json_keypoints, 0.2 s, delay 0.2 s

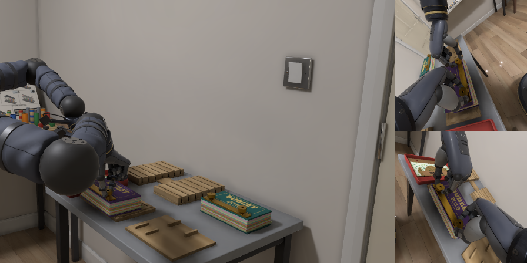R 445 -125 79, 0 0 -100, 74 67 0, 10, tips 15 29 124, 15 64 125, 6 45 63, -10 41 57, -21 40 52. L 427 -6 80, 0 0 -100, -31 95 0, 9, tips 15 -30 124, 15 -63 125, 7 -44 67, -10 -41 60, -22 -40 54. Base. Camera 104 -1150 482, 50 84 -21, 86 -51 4
{"right": {"points": [445.4, -124.8, 199.5, 433.7, -134.8, 79.5, 456.1, -114.7, 79.4], "thumb": [15.1, 29.1, 124.0], "index": [15.1, 63.7, 125.1], "middle": [6.4, 44.6, 63.1], "ring": [-9.6, 41.0, 56.9], "little": [-21.4, 40.3, 51.7]}, "left": {"points": [427.4, -6.1, 200.3, 422.9, 7.4, 80.3, 431.8, -19.8, 80.3], "thumb": [15.4, -29.9, 123.9], "index": [15.5, -63.3, 125.1], "middle": [6.8, -43.8, 67.3], "ring": [-10.2, -41.4, 60.1], "little": [-21.7, -40.5, 54.2]}, "base": [0.0, 0.0, 0.000]}

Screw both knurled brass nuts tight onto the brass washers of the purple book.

{"right": {"points": [458.2, -114.5, 199.3, 450.2, -121.2, 79.3, 465.0, -107.7, 79.3], "thumb": [16.1, 40.1, 121.0], "index": [16.1, 54.7, 122.1], "middle": [6.4, 44.7, 63.6], "ring": [-10.1, 43.3, 55.6], "little": [-21.7, 42.0, 51.2]}, "left": {"points": [438.7, 3.9, 200.1, 435.3, 13.3, 80.1, 441.7, -5.7, 80.1], "thumb": [15.5, -40.1, 120.9], "index": [16.9, -53.0, 121.9], "middle": [6.8, -43.8, 64.3], "ring": [-10.2, -42.4, 57.1], "little": [-21.9, -41.8, 51.3]}}
